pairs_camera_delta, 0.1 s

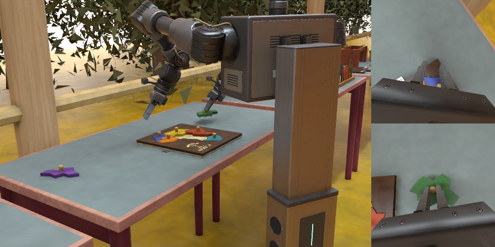R 114 -81 2139, -47 75 46, 45 -24 86, 15. L -172 -35 1769, -50 85 15, -15 -25 96, 32. Base. Camera 558, -2 -97 -26

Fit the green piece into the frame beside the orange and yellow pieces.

R: position x=+0 y=-14 z=-47 rotation rx=+0.0 ry=+3.0 rz=+0.8 grip=-15 | L: position x=+0 y=+0 z=+0 | base forward=+0 left=+0 turn_left=+0.0
